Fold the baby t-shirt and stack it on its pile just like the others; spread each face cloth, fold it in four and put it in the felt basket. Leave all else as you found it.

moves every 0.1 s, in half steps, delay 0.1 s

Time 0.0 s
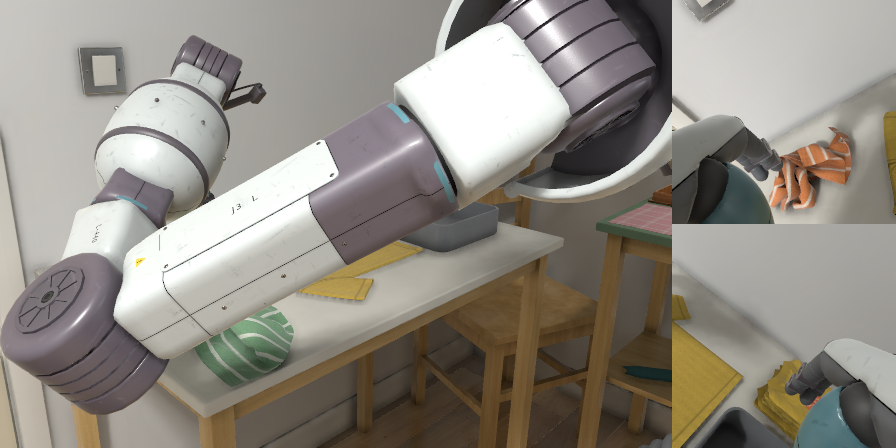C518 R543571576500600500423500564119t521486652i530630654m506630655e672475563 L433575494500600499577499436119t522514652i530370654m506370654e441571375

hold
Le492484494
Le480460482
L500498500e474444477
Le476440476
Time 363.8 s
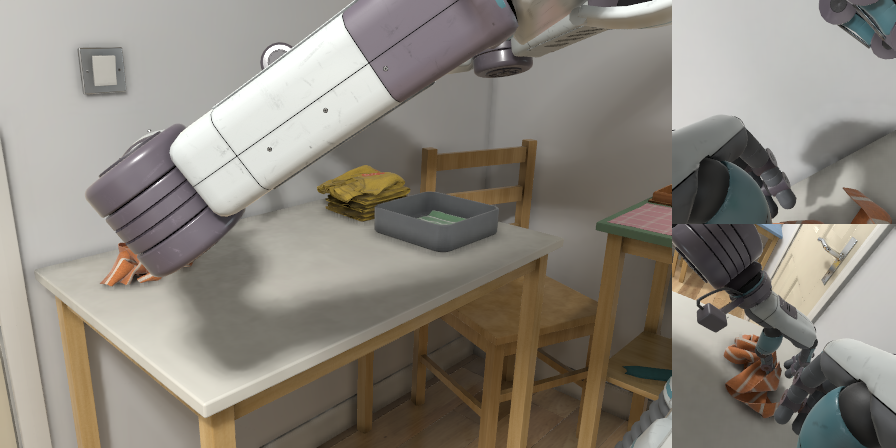C518 R445578552500600500408500461039t521529653i530588655m506588655e580512565 L403602531477595520573530439018t522461653i530423654m506421654e456543391

L500502502496500494500t500501500i500499500m501500500
Lt500496499i500503499m500501499
Lt500501500i500500501m500501500
Lt500501500i500499500m500499500
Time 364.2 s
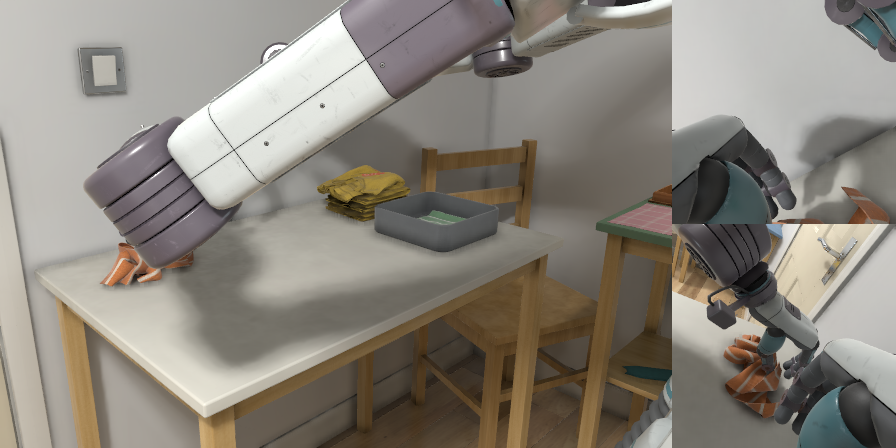C518 R445578552500600500408500461039t521529653i530588655m506588655e580512565 L403603531480596518574527438014t522458652i530425654m506422654e456542392

Lt500498500i500501500m500501500
Lt500502501i500501500m500500501
Lt500498501i500503501m500504501
hold
Lt500495499i500503499m500502499
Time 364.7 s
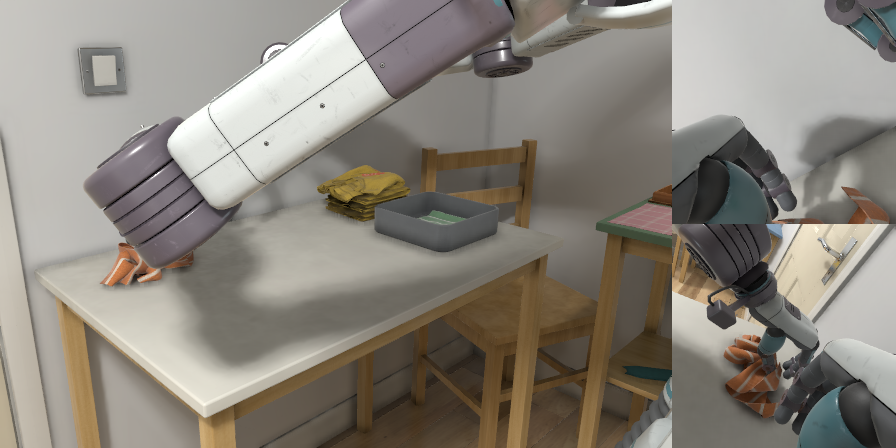C518 R445578552500600500408500461039t521529653i530588655m506588655e580512565 L403603531480596518574527438013t522459653i530426655m506424655e456542392

Lt501489497i500507497m500504498
Lt500498500i500501500m500503500
Lt500498500i500502500m500502500e496492500
Lt500495498i500504499m500502499
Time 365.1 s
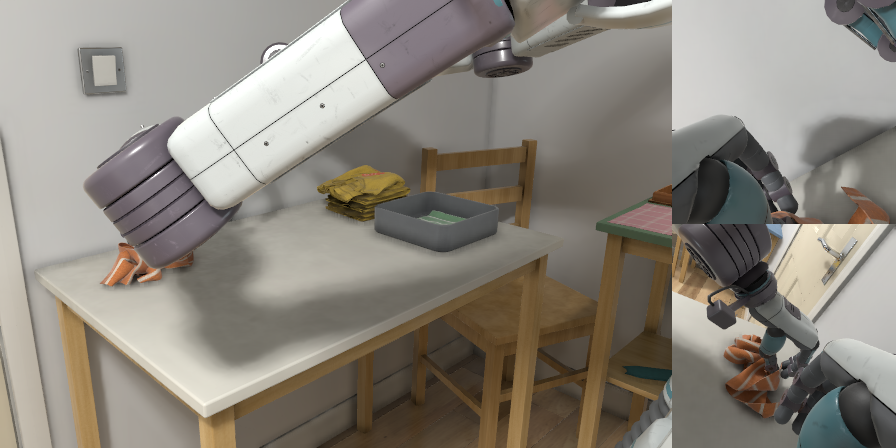C518 R445578552500600500408500461039t521529653i530588655m506588655e580511565 L403603531480596518574527438003t522452652i530430654m506428654e456542392

L500500498t501488496i500509497m500504498
Lt501492497i500506498m500503499
Lt501491497i499507498m500503499
Lt501491497i499508498
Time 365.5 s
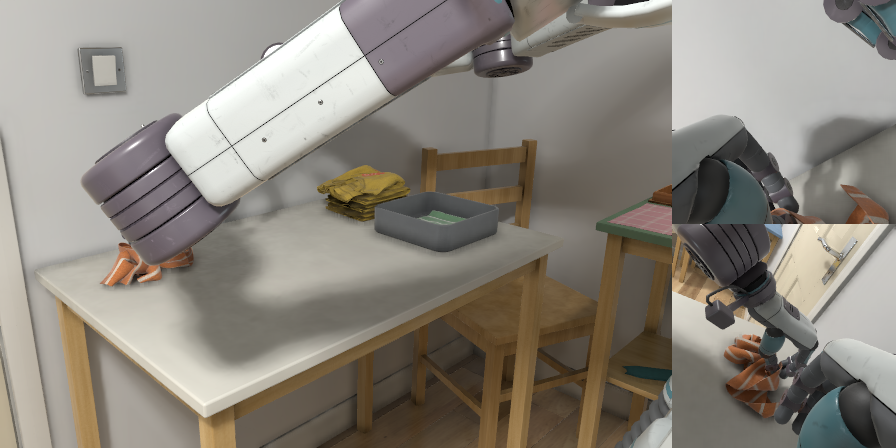C518 R445578552500600500408500460039t521529653i530588655m506588655e580511565 L404603531480596518574527438000t522449651i530432653m506432653e456541392

Lt501490497
L502500500i500508497m500501500
Lt501489496i500508497
Li500509497m500502500
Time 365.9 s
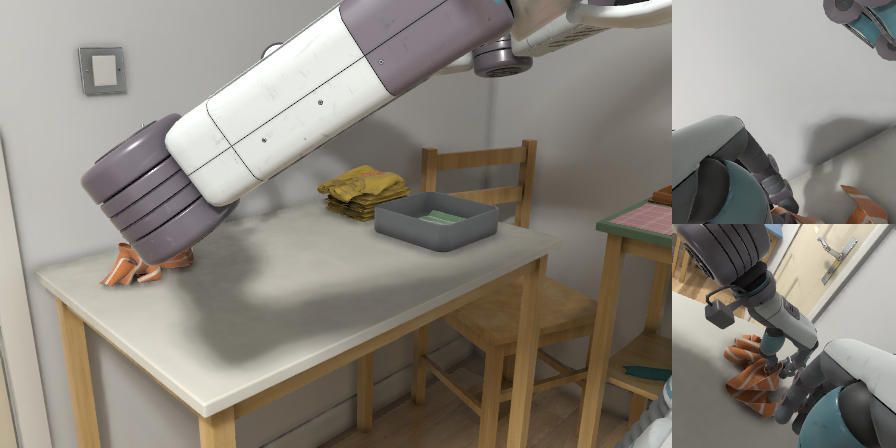C518 R445578552500600500408500461039t521529653i530588655m506588655e580511565 L404603531480596518574527438000t521449651i530433654m506434652e456541392

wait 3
Lt502489496
hold
hold
R498500500500498500500 L500498498
R494502500 L500496498
R488504498500496500500 L500492496
R484508498500492500500 L500490494
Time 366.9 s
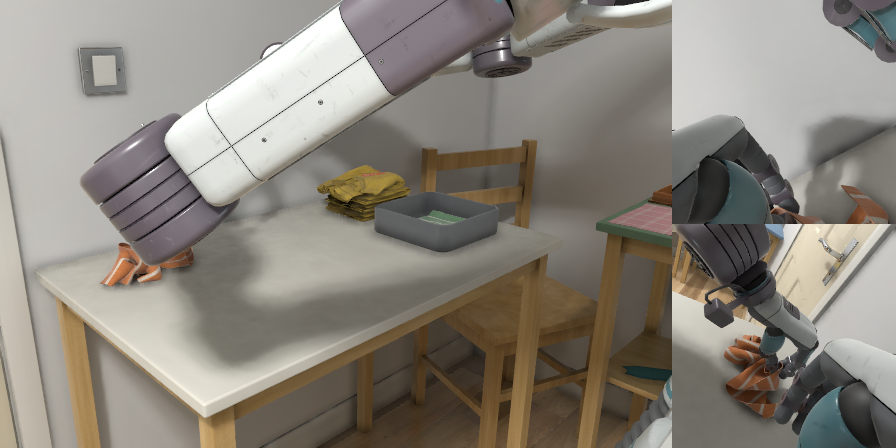C518 R445578552500600500409500460039t521529653i530588655m506588655e579512564 L404602531480596518574527438000t521449651i530433654m506434652e455541391

R480510498500490500500 L498488492
R476510496500490500500 L498488492
R474510496500490500500 L498488490498500498500
R474510494500490500500 L500488488
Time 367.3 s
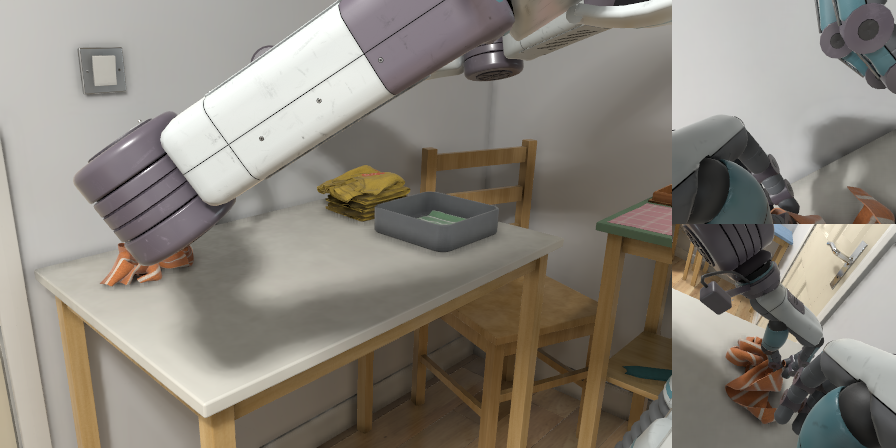C518 R440580552500600500412500453039t521529653i530588655m506588655e572513560 L404600529480596518574527438000t521449651i530433654m506434652e454540389

R474512496502488500500 L498488486498500498500
R474512496502488500500 L498490482496500496500
R476512494500490500500e464498481 L494488476496500494500
R478514494500492500500 L494488474496500494500
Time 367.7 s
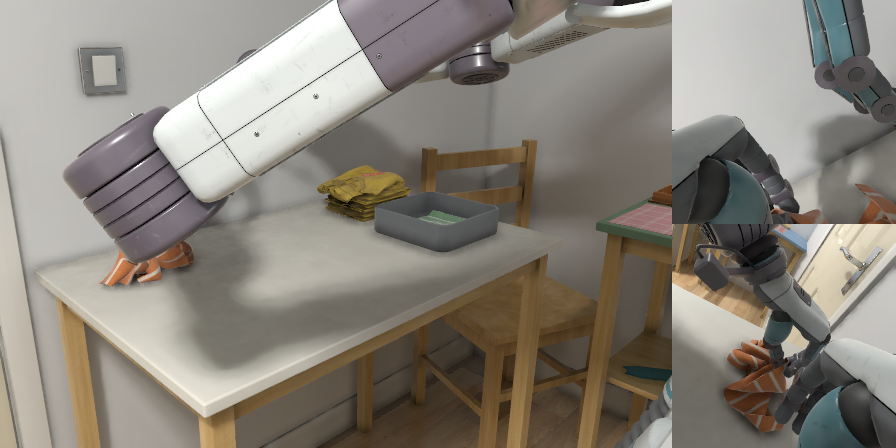C518 R435583551500600500416500446039t521529653i530588655m506588655e564514556 L403597525482597515575524438000t521449651i530433654m506434652e453538386

R478514494500492500500 L496488474494500494500
R480516492500492500500 L496488474494500494500
R480516492500492500500 L491488472494500494500
R480518490502490500500 L494488474494500494500
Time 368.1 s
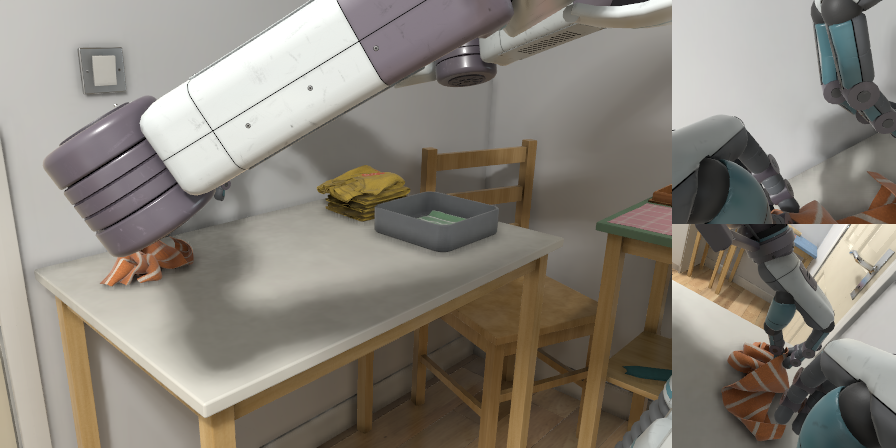C518 R430586550500600499420500441039t521529653i530588655m506588655e557515551 L402595519486598512575518437000t521449651i530433654m506434652e451535382

R478520488502490500500 L494488476494500492500
R476522488500492500500 L494490478494500494500
R478522490500492500500 L494492480496500494500
R478522490500492500500 L498496484496500496500
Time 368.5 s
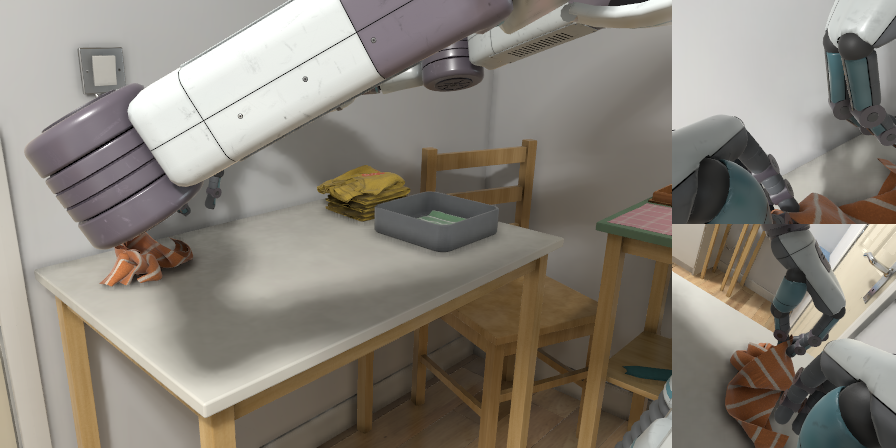C518 R425590547500600499424500435039t521529653i530588655m506588655e549517544 L401592514490599508576513436000t521449651i530433654m506434652e449532380

R480520488502492500500 L498496488
R480520488502492500500 L498498492498500498500e494490496
R482518490500494500500
R482516492500494500500
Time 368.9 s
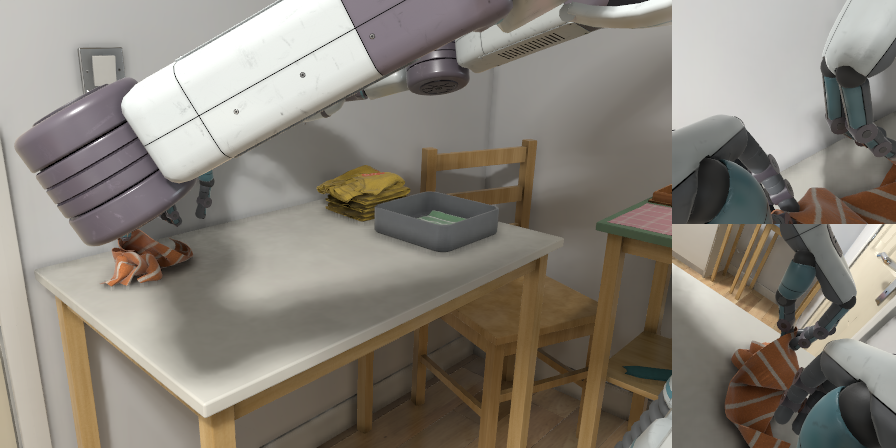C518 R421595545500600500428500431039t521529653i530588655m506588655e541517536 L400592512492600506576510436000t521449651i530433654m506434652e448531378

R486516492502494500500
R488512494502496500500 L500498500
R494508496500498500500
R496504496500498500500
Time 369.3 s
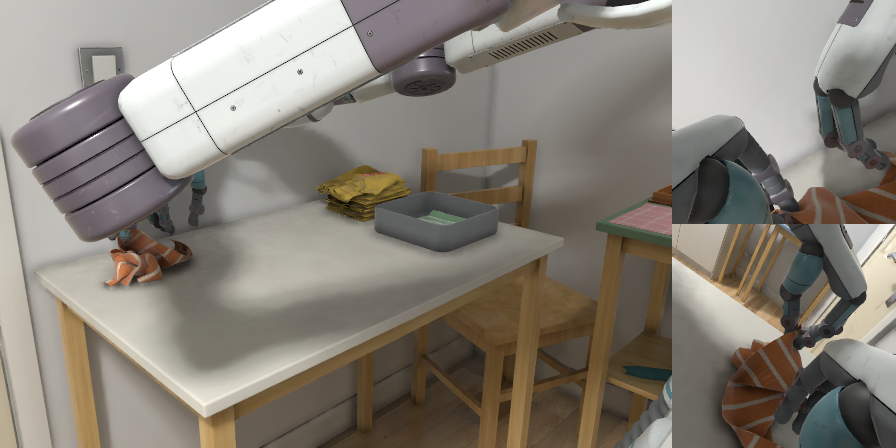C518 R418598544500600500430500428039t521529653i530588655m506588655e535516530 L400592512492600506576510436000t521449651i530433654m506434652e448531378

R498504498
hold
hold
hold
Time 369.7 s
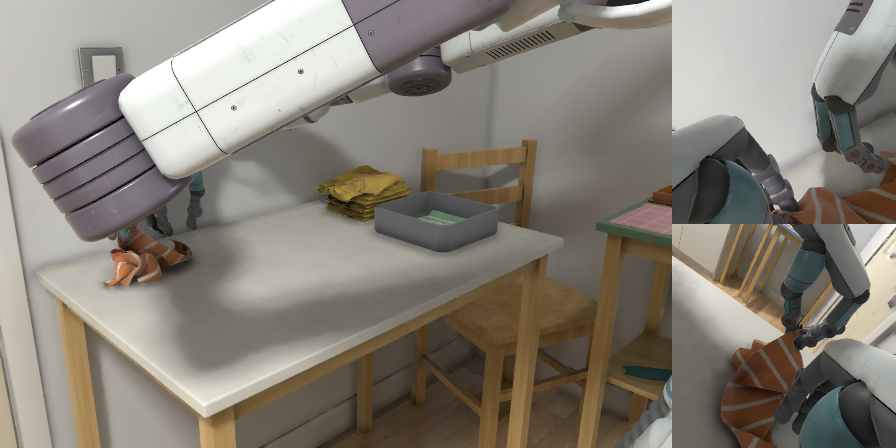C518 R418598543500600500431500428039t521529653i530588655m506588655e534516529 L400592512492600506576510436000t521449651i530433654m506434652e448531378

R498508504500506500500
R494516506500512500500
R492520506500514500500
R490518506500514500500
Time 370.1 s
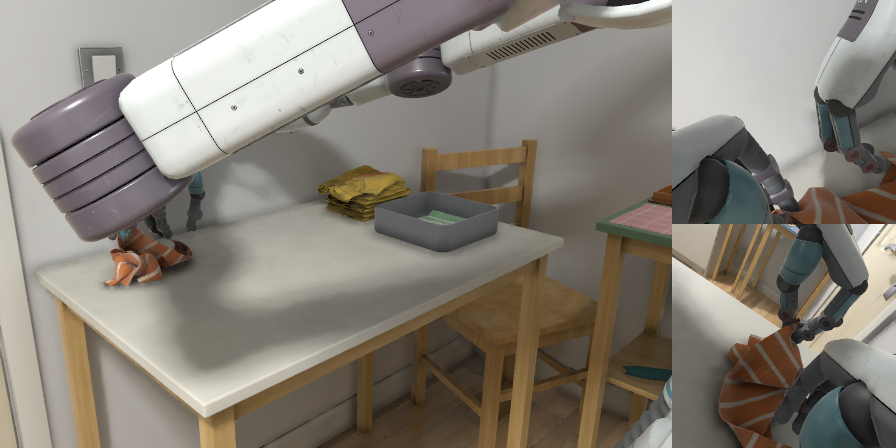C518 R417601544500600500426500433039t521529653i530588655m506588655e534517528 L401592512492600506576510436000t521449651i530433654m506434652e448531378

R492518506502512500500
R494518504502512502500
R496516502500508502500
R498516502
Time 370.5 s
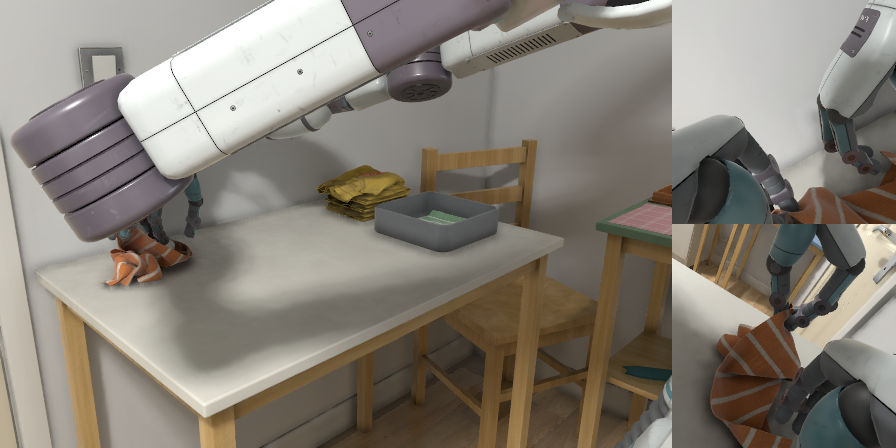C518 R416605545500600500421500439039t521529653i530588655m506588655e534519527 L401592512492600506576510436000t521449651i530433654m506434652e448531378

R498514500
R500514498
R500512500
R502512500i500499500
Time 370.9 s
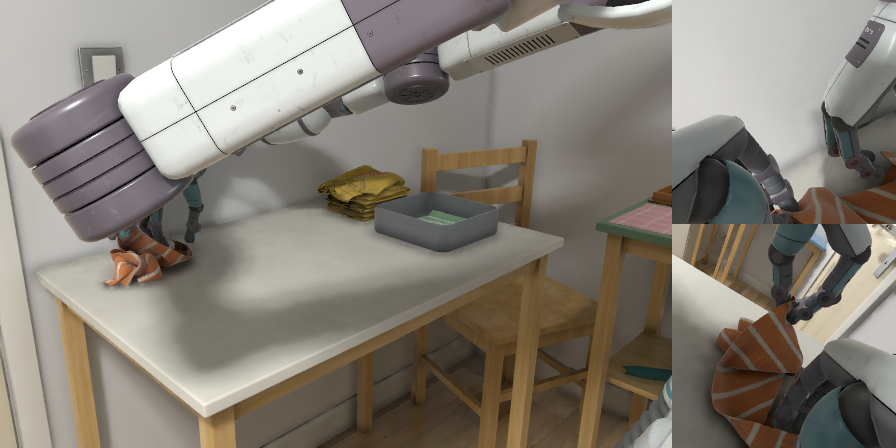C518 R415607545500600500421500439039t521529653i530588655m506588655e532519524 L400592512492600506576510436000t521449651i530433654m506434652e448531378

R502506502m500499500
Rt500501501i500498500m500498500
R500498502t500502500i499498500m500499500
Rt501507499i499495499m500498499
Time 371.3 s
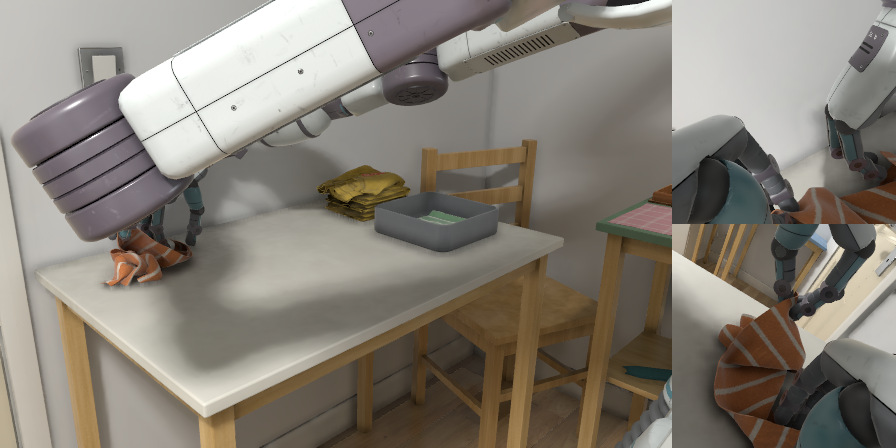C518 R416608546499600500421500439036t521530653i530586655m506587655e531519523 L401592512492600506576510436000t521449651i530433654m506434652e448531378

R502502502t500502500i500498500m500497500
Rt500503500i500498500m500498500
R504500502t500498500
Rt500502500i500498500m500497500
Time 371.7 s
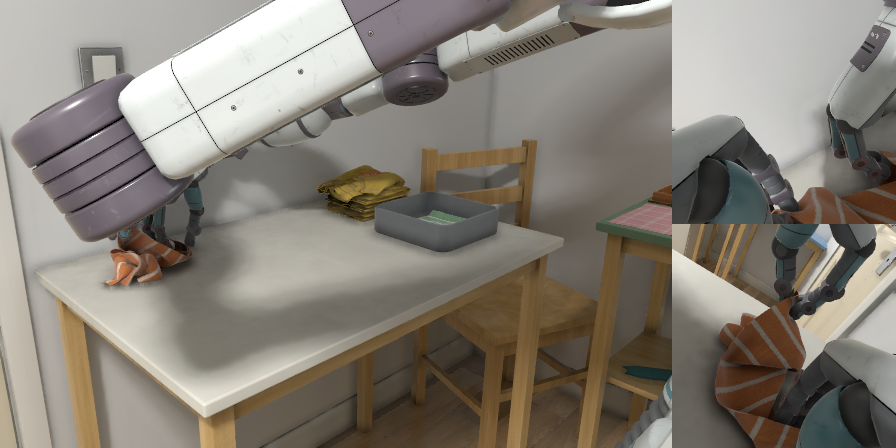C518 R416608546500600500421500439030t522533653i530583655m506584654e532520524 L400592512492600506576510436000t521449651i530433654m506434652e448531378

Rt500502500i500497500m500499500
R502500502t500507499i500495499m500498499
Rt500501500i500498500m500498500
R502500502t500502500i500498500m500496500
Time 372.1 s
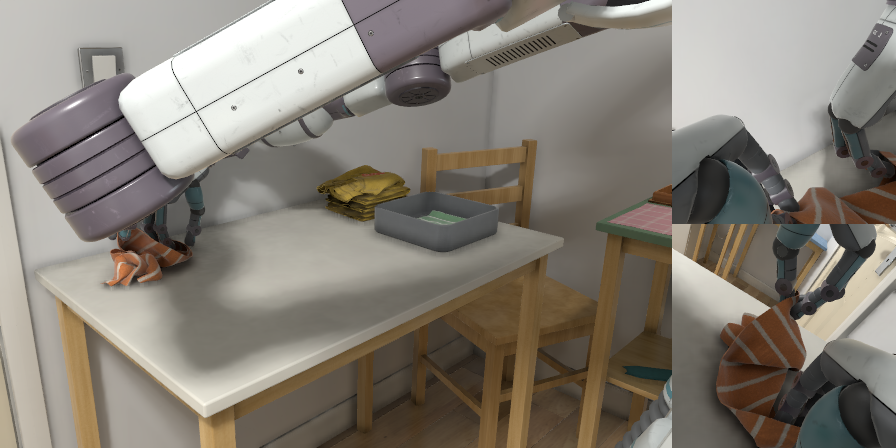C518 R417608546500600500421500439023t522537652i530579654m506582654e533520525 L401592512492600506576510436000t521449651i530433654m506434652e448531378

Rt500501500i500499500m500499500
R502500502t500499500i500499500
R502500502t500502500i500498500m500497500
R504498502t500501500i500499500m500499500
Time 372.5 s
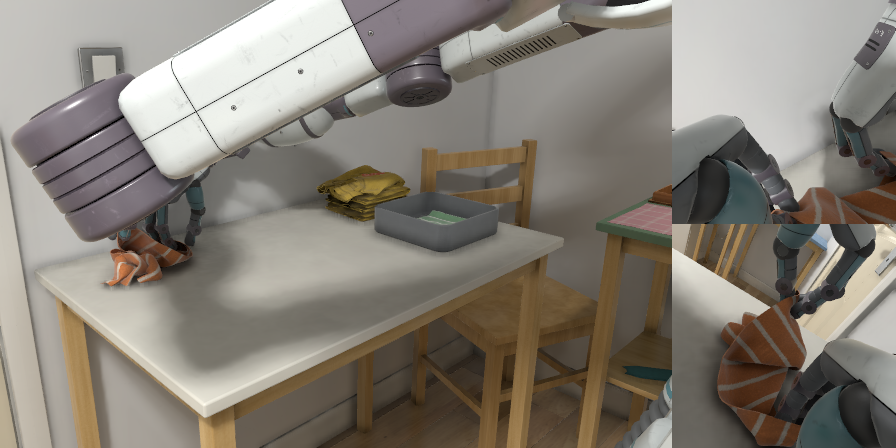C518 R417608547500600500421500439022t522537653i530578654m506580654e534520526 L401592512492600506576510436000t521449651i530433654m506434652e448531378

Rt500506499i500496499m500498500
R502498502t500500501i500498500m500499500
R502498502t500502500i500497500m500496500
R502498502t500502501i500497501
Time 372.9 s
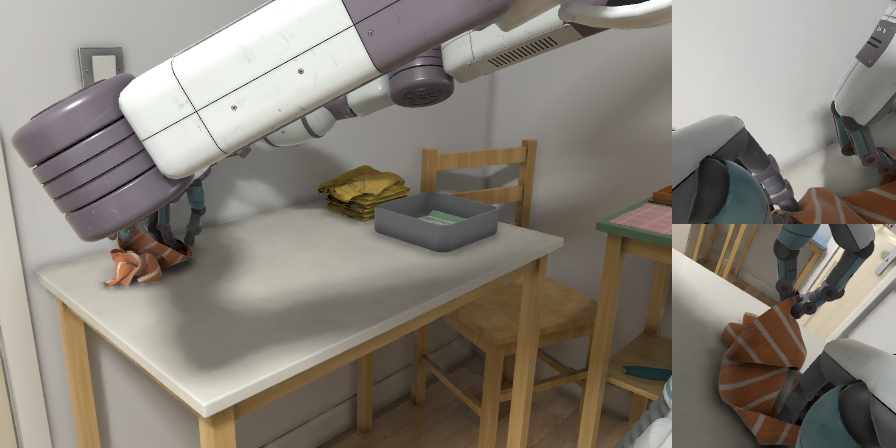C518 R417608547500600500421500439017t522539653i530575654m506577654e535521527 L401592512492600506576510436000t521449651i530433654m506434652e448531378

R502500502t500504500m500496500
R502498502t500502500i500499500m500499500
R502498502t500508498i500495498m500497499
R502498502t500502500i500497500m500498500
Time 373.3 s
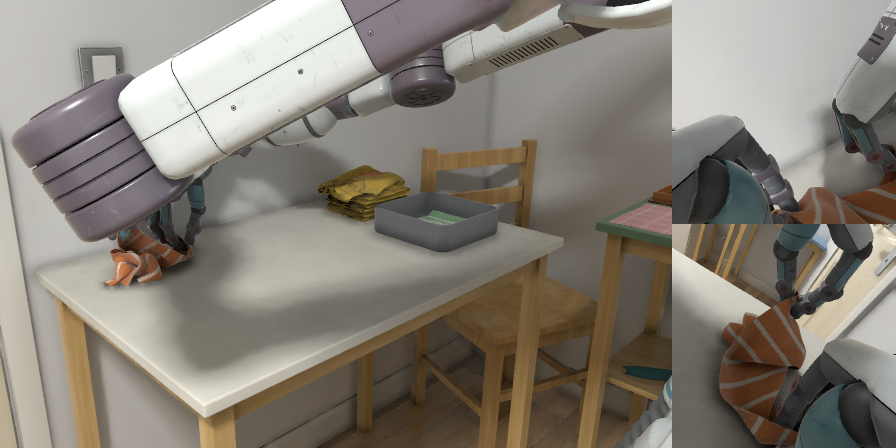C518 R418607547500600500421500439009t522543653i530572654m506574654e536521528 L401592512492600506576510436000t521449651i530433654m506434652e448531378

R502498500t500499500i501500500m500501500
R502498500t500501500i500499500m500500501
Rt500499500i500499500
R502500502t500503500i500496500m500496500
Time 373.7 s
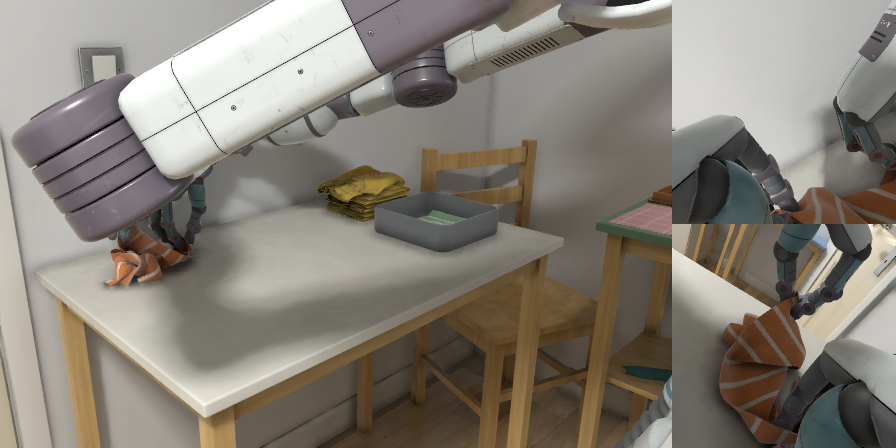C518 R418607547500600500421500439006t522545653i530570654m506573655e537521529 L401592512492600506576510436000t521449651i530433654m506434652e448531378

Rm500495500
Ri500496500m500495500
Rt499503500i500496500m500495500
Ri500496500m500495500
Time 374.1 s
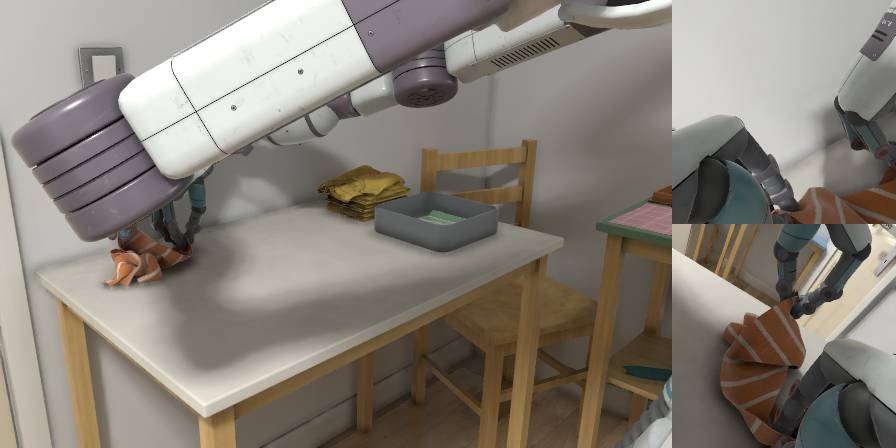C518 R418607548500600500421500439000t522547653i530566655m506568655e537521529 L401592512492600506576510436000t521449651i530433654m506434652e448531378

Rt500503501i500495500m500495500
Rt500504500i500495499m500495500
Rt500506500m500496500
hold
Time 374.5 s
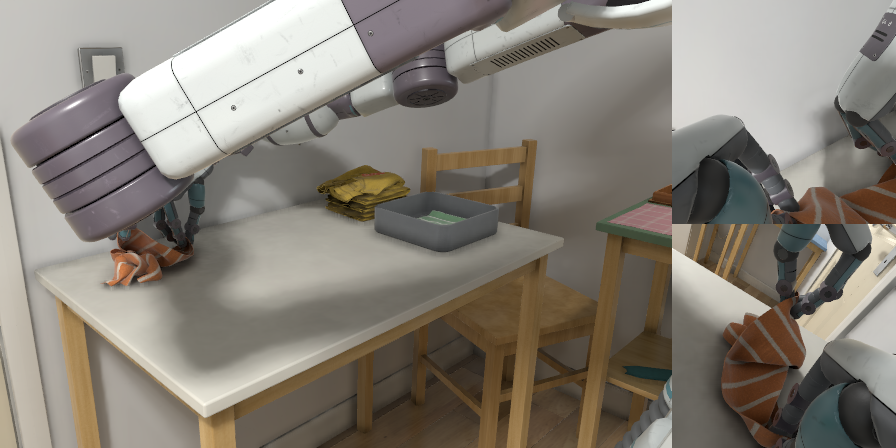C518 R418607547500600500421500439000t521547654i530564655m506562655e537521529 L401592512492600506576510436000t521449651i530433654m506434652e448531378

Rt501510497i499493497m500498498
Rt502516494i499488496m501495497
Rt502521492i499485494m501493496
hold
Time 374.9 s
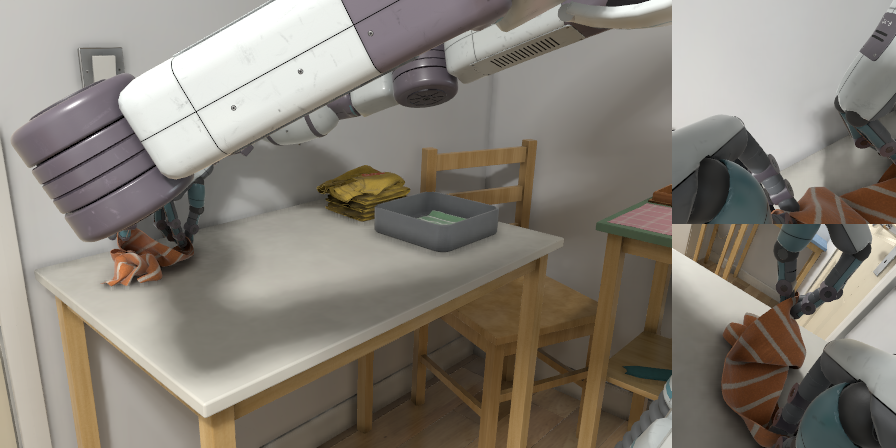C518 R418607547500600500421500439000t521548654i531564655m506562654e537521529 L401592512492600506576510436000t521449651i530433654m506434652e448531378

hold
hold
hold
Rt502520493
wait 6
R500498500
R500496500
R502494500500502500500 L502498500
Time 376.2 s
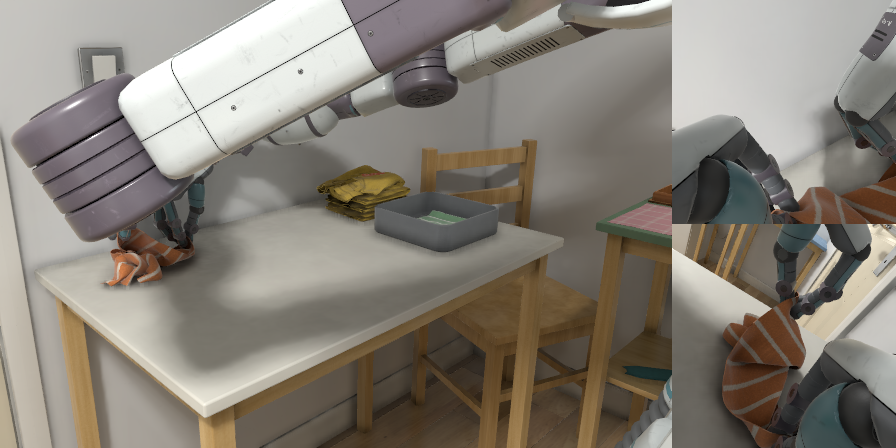C518 R418607547500600500421500439000t521549654i532564655m506562654e537521530 L401592512492600506576510436000t521449651i530433654m506434652e448531378

R502490500500504498500 L504496498
R502486500500506498500e516492524 L506494496498502498500
R502482498500506500500e521492528 L506492496
R506482498500506500500 L508490496498502498500
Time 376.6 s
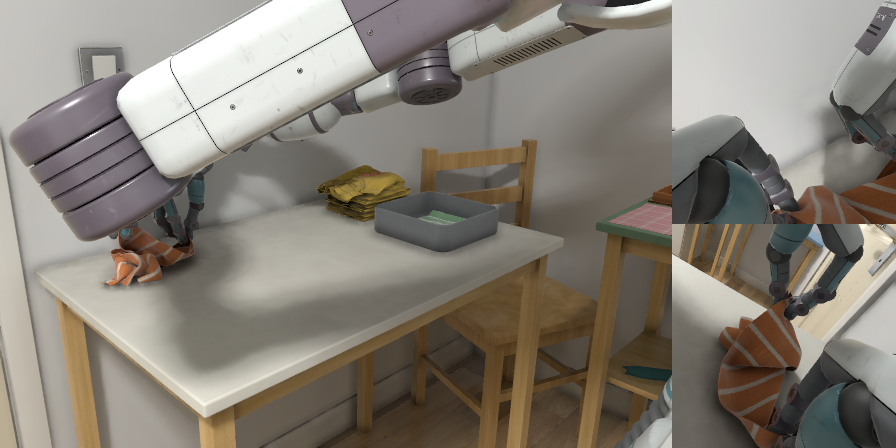C518 R419604547501600501419501442000t521549654i532564655m506562654e541520534 L401591511493600505576509435000t521449651i530433654m506434652e448530378

R506482498498508500500 L510490494498502496500
R510482498500510500500 L510490494498504496500
R514480500500514500500 L508488492498504498500
R520478500500516500500 L512488492498504498500
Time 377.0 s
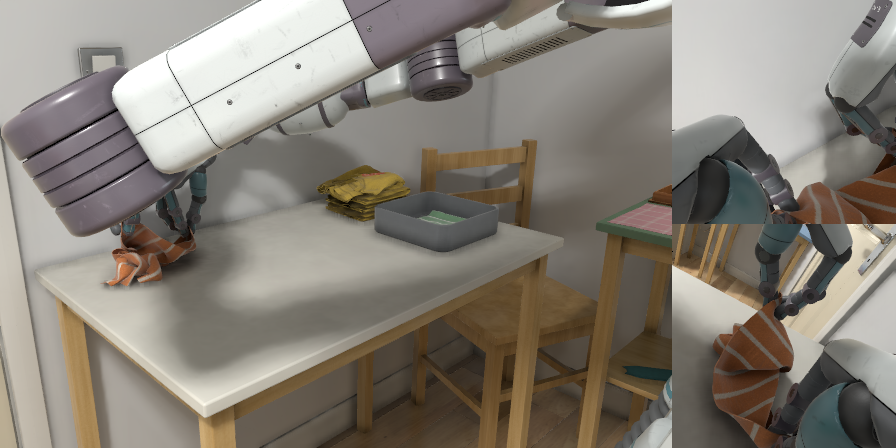C518 R421600547501600501414501448000t521549654i532564655m506562654e548520541 L404588510495600504574506434000t521449651i530433654m506434652e447529376

R524474500498518500500 L512488492498504496500
R526472500498522502500 L512488494
R528472499500524502500 L512486494498502496500
R530474497500522500500e551476545 L512488494496504498500
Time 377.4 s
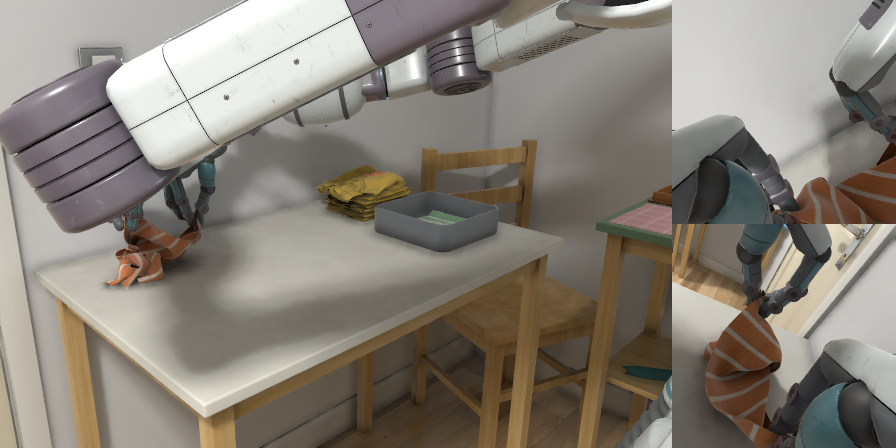C518 R426594547500600501407500462000t521549654i532564655m506562654e559518551 L406586508497600503573504432000t521449651i530433654m506434652e446527374

R530474497498522500500 L510488494496504498500
R530474499498522500500 L510490494498504496500i499509496
R528478499498522500500 L508488494
R526478500500520500500 L508488494498502498500
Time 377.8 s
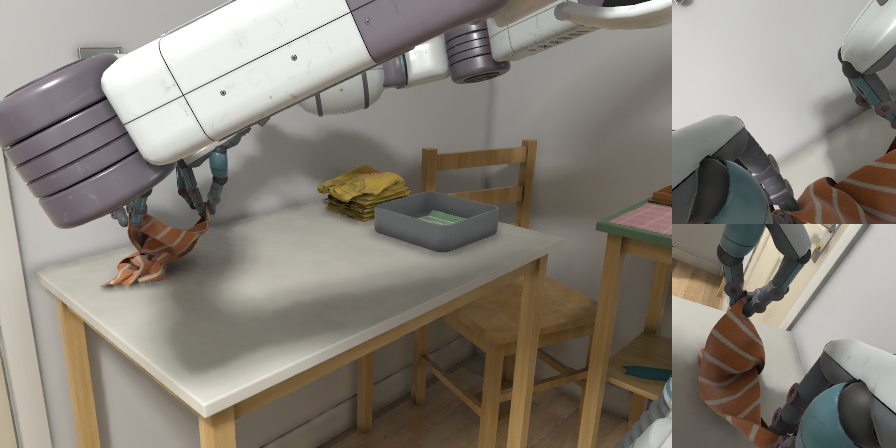C518 R433589546500600500402500478000t521549654i532564655m506562654e569513559 L409583507499600501571501430000t521449651i530433654m506434652e446526373

R522480500500516500500 L506492496
R518484502500514500500 L504494496498502498500
R512490500498510498500 L504498498
R508494500500506498500 L502498500
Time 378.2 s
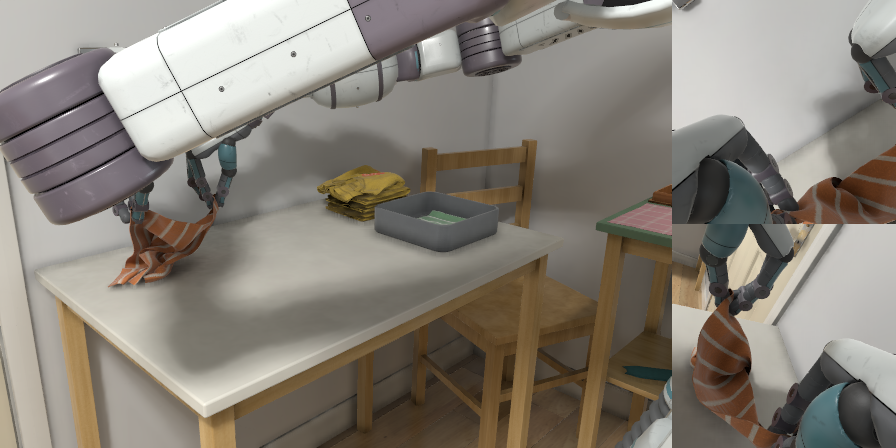C518 R437586546500600500401500488000t521549654i532564655m506561654e574510562 L410582506500600500570500429000t521449651i530433654m506434652e445525373

hold
R502500500
hold
hold
hold
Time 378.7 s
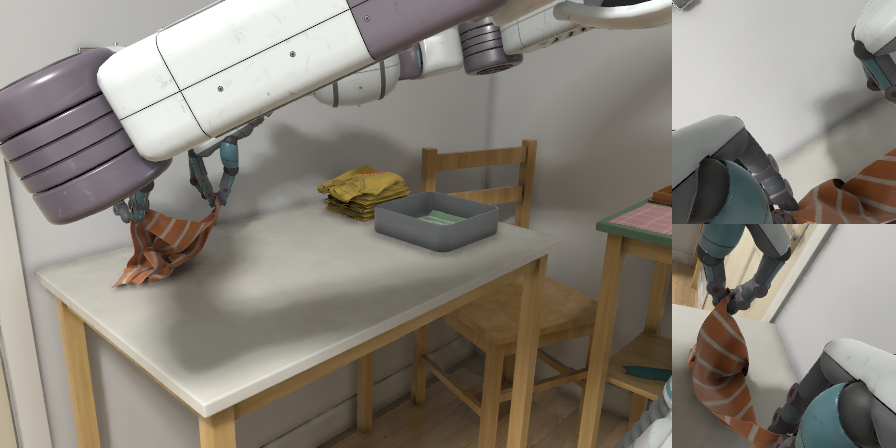C518 R437585546501600500401501489000t521549654i532564655m506561654e574510563 L410582506500600500570500429000t521449651i530433654m506434652e445525373

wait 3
R500496500500502500500 L502496498
R502492500500504500500 L502492498
R506484498500506500500 L504486498500502500500
R510478498500510500500 L506480498
R512470498500512498500e510478512 L508474498498502498500
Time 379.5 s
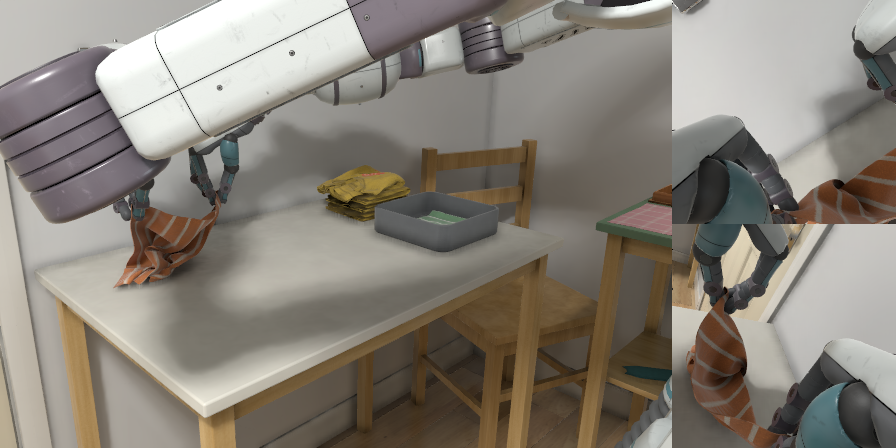C518 R438583546501600500400501493000t521549654i532564655m506561654e576509564 L411580506500600500570500428000t521449651i530433654m506434652e445524372

R514464498500514498500 L508470498496504498500e492480500
R516460498500516498500 L510466496e492478498
R518460496500518496500 L510462496498504498500e492480496
R522456496500518496500 L514462494498504496500e492482496
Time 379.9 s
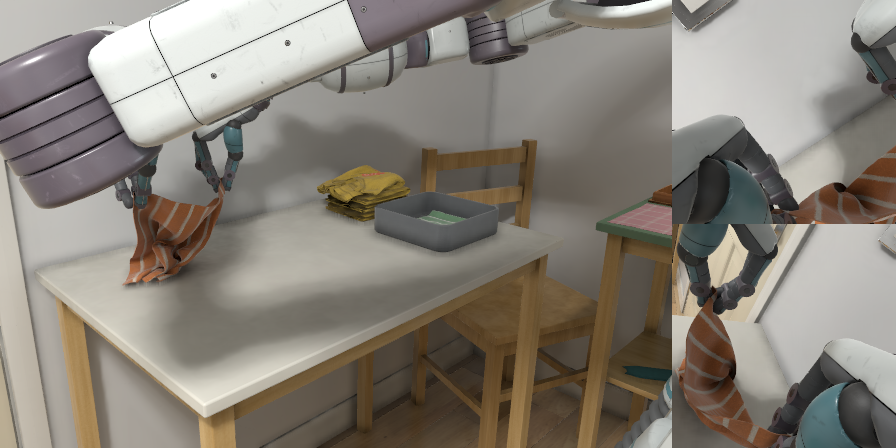C518 R441575546502600500400502504000t521549654i532564655m506561654e578504566 L413573505501600498568498427000t521449651i530433654m506434652e443520372

R522452496500518496500 L514458494496504496500
R524452496500520496500 L514456496
R524450496500520496500 L516456498498504498500
R526452498498520496500 L518458496496504496500
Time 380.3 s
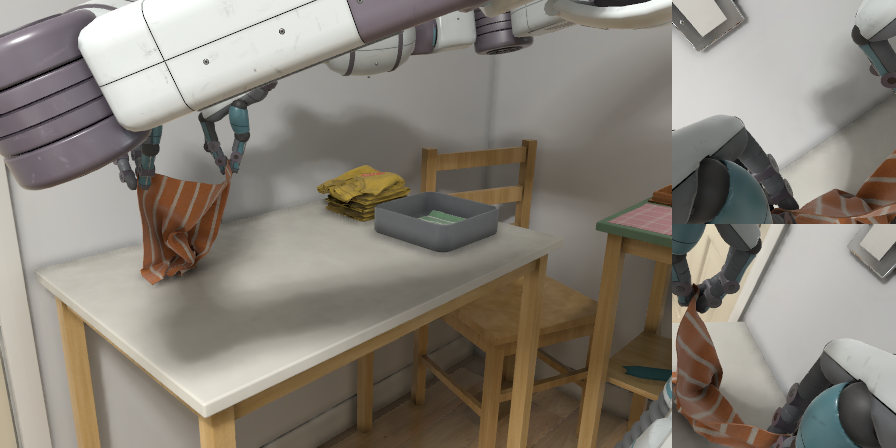C518 R446565545504600499402504518000t521549654i532564655m506561654e582499569 L416564504503600497566495425000t521449651i530433654m506434652e442516371

R526452496498520494500 L518456496496504496500
R528458493498518494500 L518460494496504496500
R528460495500516496500e512472510 L518464494496504498500
R528464495500514496500 L520466494496504498500
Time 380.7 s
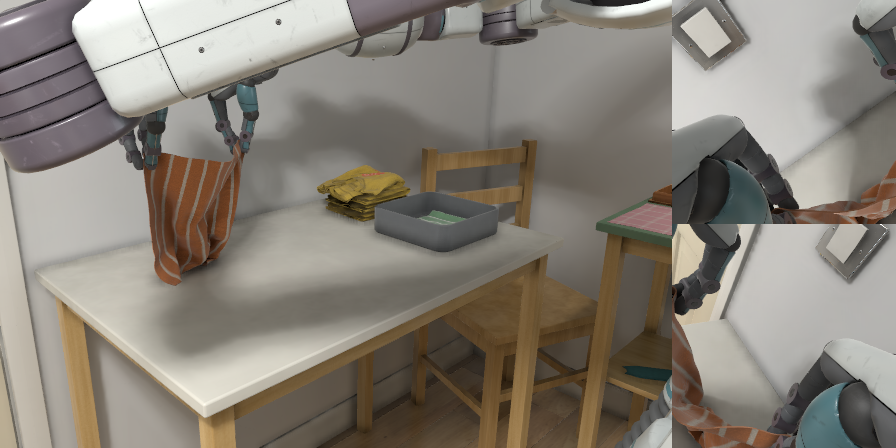C518 R452556543507600497405507532000t521549654i532564655m506561654e585495571 L419555502505600494564492423000t521449651i530433654m506434652e440513371

R530466495498512494500 L522468496496504496500
R532472495498512494500 L524474496
R534474497498512496500 L526476498496502496500e496484502
R540474497498510494500 L530474497496502496500
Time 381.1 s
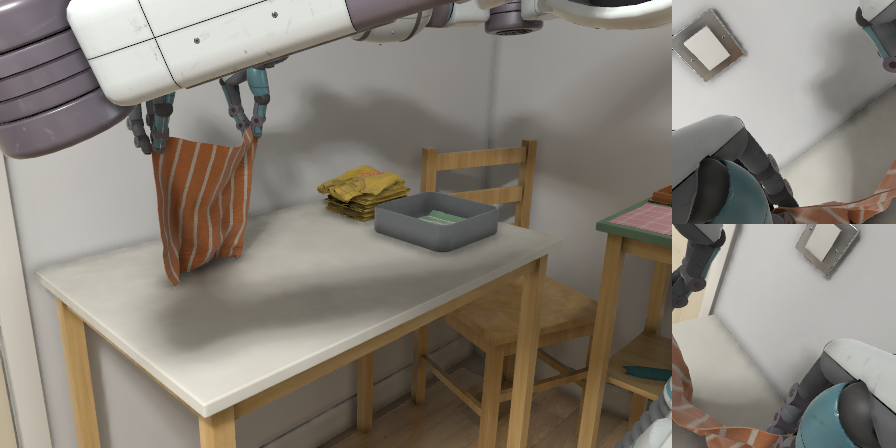C518 R459549543509599496409510540000t521549654i532564655m506561654e589491572 L425549501507599492562489422000t521449651i530433654m506434652e440510372

R544472497498510494500 L536470497496504496500
R548474495498510494500 L544476497494504496500
R550474497496508494500 L546476499494502496500
R552476497496508494500 L546476501494502496500
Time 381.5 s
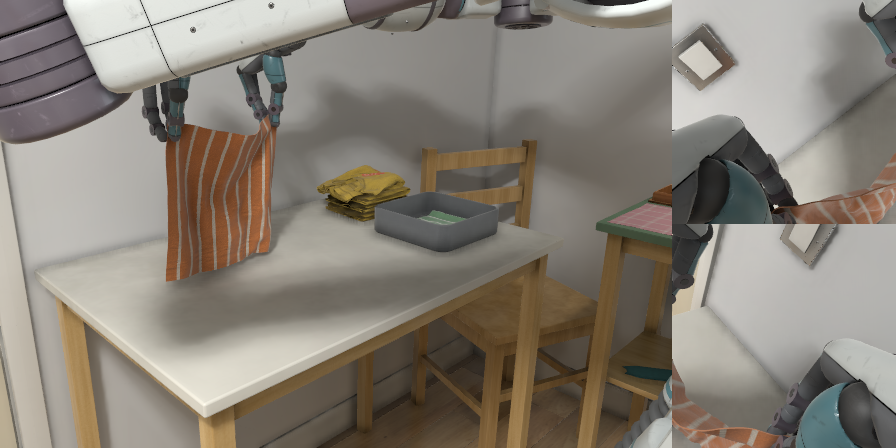C518 R469543542512599493413514547000t521549654i532564655m506561654e595488574 L433543500509599488560485421000t521448651i530433654m506434652e439508374

R554482497496508492500 L548480499494502496500
R556484495498506492500e536482509 L550482499496502496500
R554484497498506494500e538482509 L550484499496502496500
R552488497498506494500e538488507 L548488497496502496500
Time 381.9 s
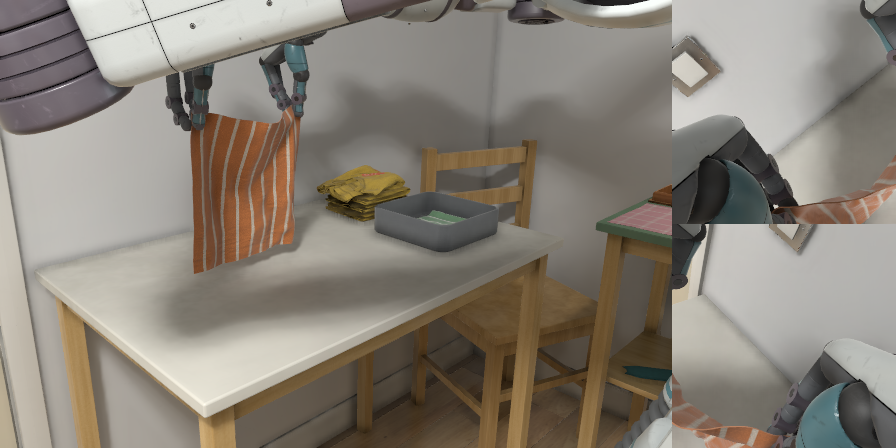C518 R481539541516598490416519551000t521549654i532564655m506561654e603485576 L443539500511598485558481421000t521448651i530433654m506434652e439507377

R550494495496506494500e536494505 L546494497494502496500
R550496495 L546498499
R552500495498504496500 L548502499496502496500
R556502495498504496500 L550502495496502496500
